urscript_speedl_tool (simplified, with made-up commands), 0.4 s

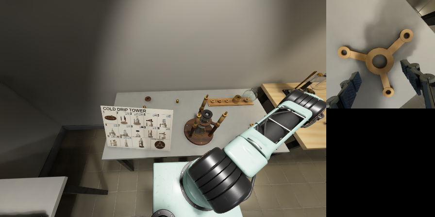R 701 799 368, 0 100 0, 88 0 -47, 83. Base. Camera 1575, 0 82 58, 100 0 0

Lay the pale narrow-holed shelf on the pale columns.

speedl(in_tool([0.002, -0.001, 0.012, 0.00, 0.00, 0.00]), a=5)
rq_move(102)
set_base([0.000, -0.006, 0.000])
